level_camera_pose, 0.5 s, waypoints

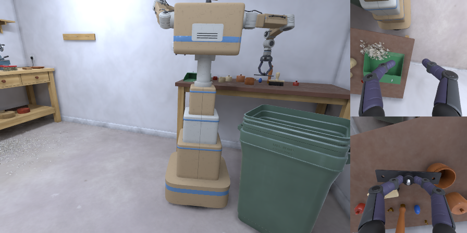R 762 145 1656, 0 100 0, -84 0 54, 19, tips 0 -19 145, 0 17 146. L 49 2 1779, -1 100 0, -99 -1 11, 60, tips 0 39 146, 0 -38 147. Base. Camera 1116, 1 32 95, 100 -2 0
R690536664500600500416500554019t500500500i500500500 L512501695499600500401499511060t500500500i500500500 B500500500

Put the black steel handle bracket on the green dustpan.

R667521678500600500416500554004t500527486i500461477 L512501695499600500401499511061
